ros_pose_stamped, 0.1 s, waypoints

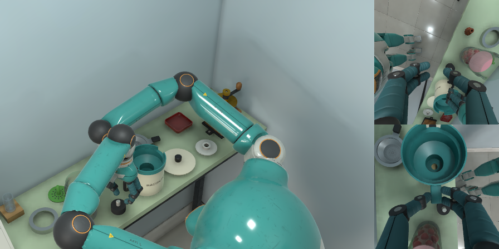R 465 -101 134, -17 -33 -93, -94 34 5, 16, tips 0 -17 145, 12 16 146, -12 15 146. L 381 57 229, 0 0 -100, 100 -3 0, 25, tips 0 22 145, 12 -21 146, -12 -21 146. Base. Camera -164 911 1477, 28 -67 -69, -89 -45 7
right_pose: {position: {x: 0.4651, y: -0.1013, z: 0.1344}, orientation: {x: 0.569, y: -0.801, z: 0.085, w: 0.167}}
right_gripper: {position: 0.0156}
right_thumb: {thumb_x: 0.0000, thumb_y: -0.0175, thumb_z: 0.1445}
right_index: {index_x: 0.0115, index_y: 0.0156, index_z: 0.1462}
right_middle: {middle_x: -0.0115, middle_y: 0.0149, middle_z: 0.1460}
left_pose: {position: {x: 0.3814, y: 0.0572, z: 0.2291}, orientation: {x: 0.716, y: 0.698, z: 0.000, w: 0.000}}
left_gripper: {position: 0.0254}
left_thumb: {thumb_x: 0.0000, thumb_y: 0.0217, thumb_z: 0.1455}
left_index: {index_x: 0.0115, index_y: -0.0208, index_z: 0.1463}
left_middle: {middle_x: -0.0115, middle_y: -0.0207, middle_z: 0.1463}
base: {forward: 0.0000, left: 0.0000, turn_left: 0.000}

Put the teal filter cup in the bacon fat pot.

right_pose: {position: {x: 0.4653, y: -0.1014, z: 0.1348}, orientation: {x: 0.569, y: -0.801, z: 0.083, w: 0.165}}
right_gripper: {position: 0.0034}
right_thumb: {thumb_x: 0.0000, thumb_y: -0.0185, thumb_z: 0.1445}
right_middle: {middle_x: -0.0115, middle_y: 0.0150, middle_z: 0.1460}
left_pose: {position: {x: 0.3807, y: 0.0568, z: 0.2290}, orientation: {x: 0.719, y: 0.695, z: 0.000, w: 0.000}}
left_gripper: {position: 0.0255}
left_thumb: {thumb_x: 0.0000, thumb_y: 0.0221, thumb_z: 0.1451}
left_index: {index_x: 0.0115, index_y: -0.0212, index_z: 0.1461}
left_middle: {middle_x: -0.0115, middle_y: -0.0209, middle_z: 0.1461}
base: {forward: 0.0005, left: 0.0003, turn_left: 0.000}
